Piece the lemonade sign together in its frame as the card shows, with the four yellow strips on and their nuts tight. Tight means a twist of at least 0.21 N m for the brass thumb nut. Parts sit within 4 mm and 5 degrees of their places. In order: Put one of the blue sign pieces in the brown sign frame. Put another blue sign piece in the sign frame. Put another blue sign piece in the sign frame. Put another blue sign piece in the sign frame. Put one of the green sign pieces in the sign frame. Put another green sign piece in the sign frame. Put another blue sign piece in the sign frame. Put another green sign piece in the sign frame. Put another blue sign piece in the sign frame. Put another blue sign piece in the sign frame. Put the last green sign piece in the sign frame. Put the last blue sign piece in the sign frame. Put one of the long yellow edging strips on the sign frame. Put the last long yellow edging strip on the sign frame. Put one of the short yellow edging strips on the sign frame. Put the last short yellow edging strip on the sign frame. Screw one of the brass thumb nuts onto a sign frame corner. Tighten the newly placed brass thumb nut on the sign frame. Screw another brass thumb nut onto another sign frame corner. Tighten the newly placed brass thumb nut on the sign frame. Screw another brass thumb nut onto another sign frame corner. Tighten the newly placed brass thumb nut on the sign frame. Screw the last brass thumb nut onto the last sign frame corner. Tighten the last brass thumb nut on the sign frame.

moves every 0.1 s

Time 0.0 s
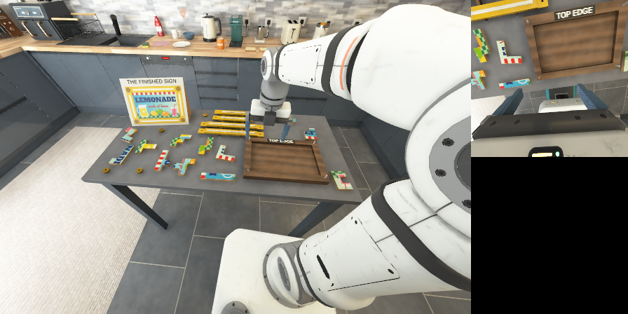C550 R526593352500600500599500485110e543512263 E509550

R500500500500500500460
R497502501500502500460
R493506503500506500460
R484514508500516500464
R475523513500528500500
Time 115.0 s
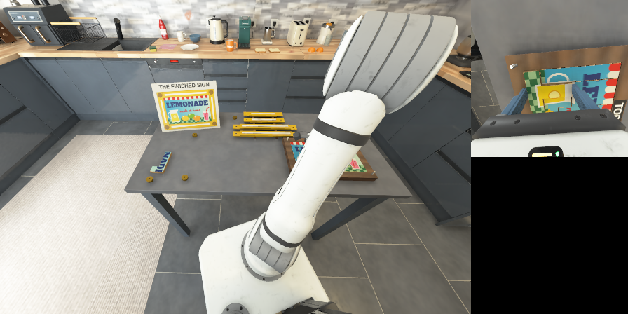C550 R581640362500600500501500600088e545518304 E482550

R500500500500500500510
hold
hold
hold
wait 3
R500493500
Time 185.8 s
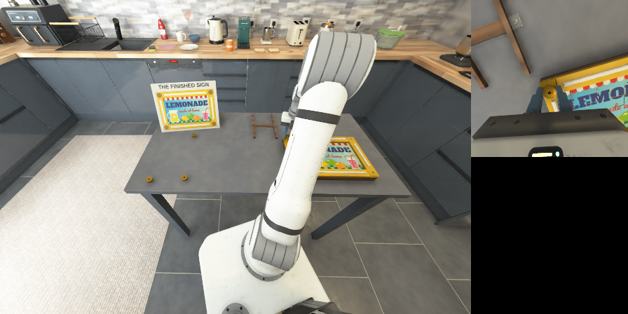C550 R567635399500600501597500477026e543526324 E482550

R500500499500559500500
R500500499500560500500
R500500499500560500500
R500500499500559500500
R500500499500559500500
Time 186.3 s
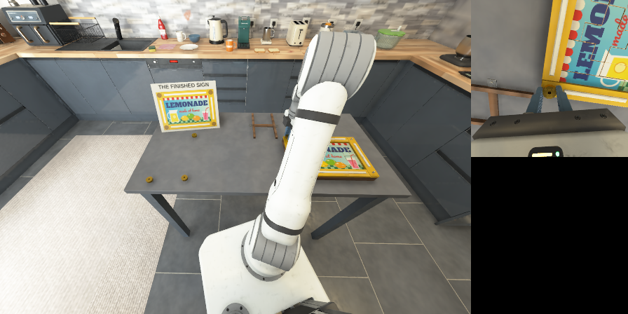C550 R567635399500600501512501401026e543526324 E482550

R500500499500560500500
R500500499500560500500
R500500499500559500500
R500500499500559500500
R500500500500559500500
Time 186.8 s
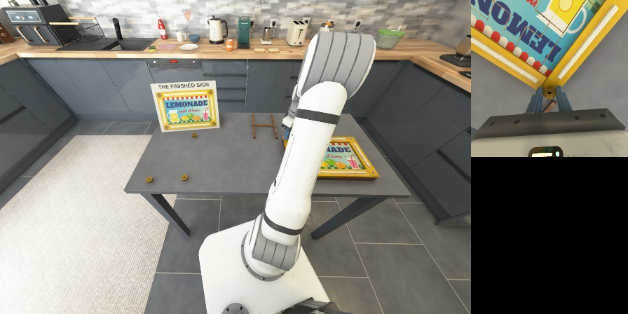C550 R567635399500600500417500445026e543526324 E482550

R500500500500559500500
R500500500500556500500
R500500500500535500500
R500500500500513500500
hold
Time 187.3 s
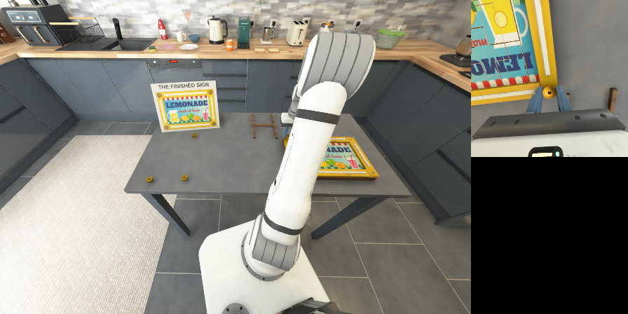C550 R567635399500600500400500506026e543526325 E482550

hold
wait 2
R500500500500500500514
R500500500500500500508
hold
hold
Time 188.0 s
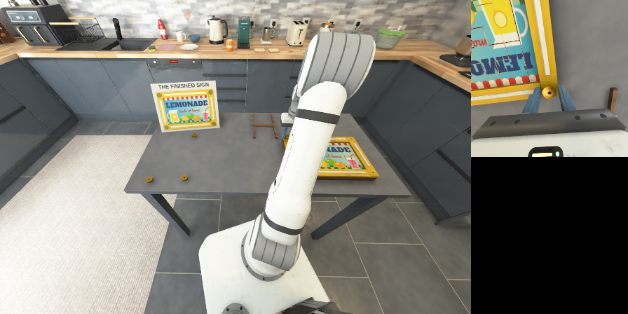C550 R567635399500600500400500506035e543526325 E482550

R500500499500486500500
R500500499500463500500
R500500500500447500500
R500499501500441500500
R500499500500440500500
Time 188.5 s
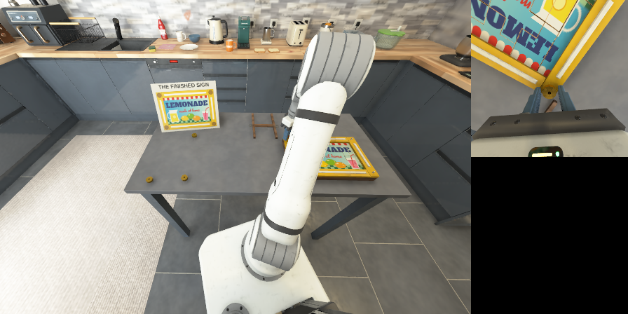C550 R567635399501600500426500432034e543526325 E482550

R500500500500441500500
R500500500500441500500
R500500500500441500500
R500500500500441500500
R500500500499441500500
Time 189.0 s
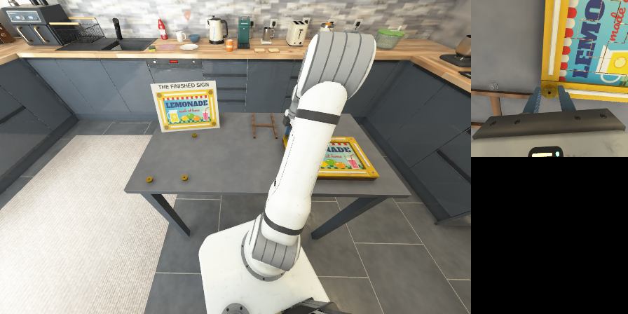C550 R567635399501600501527501404034e543526325 E482550

R500500500499440500500
R500500500500440500500
R500499499500441500500
R500499500500441500500
R500500500500441500500
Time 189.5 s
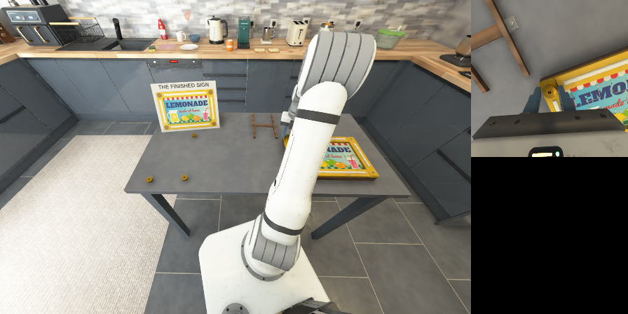C550 R567635399500600501598500481034e543526324 E482550

R500500500500441500500
R500500500500440500500
R500500500500440500500
R500500500499441500500
R500500500500441500500
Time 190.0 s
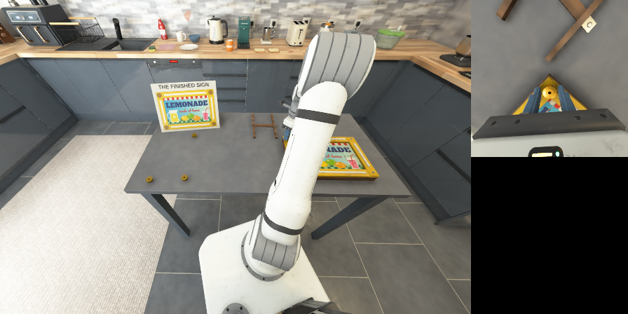C550 R567635399500600500561500580034e543526325 E482550

R500500500500441500500
R500499499500441500500
R500499500500440500500
R500500500500440500500
R500500500500441500500
